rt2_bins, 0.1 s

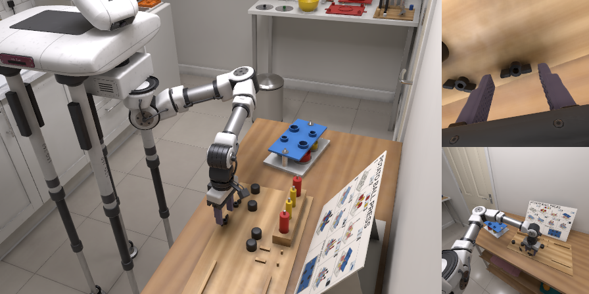R 614 -207 48, 0 0 -100, -14 -99 0, 55. Base. Camera 1005 -1051 967, -34 74 -58, 92 38 -6

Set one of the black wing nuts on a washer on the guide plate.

0 128 128 122 128 128 128 126 128 128 128
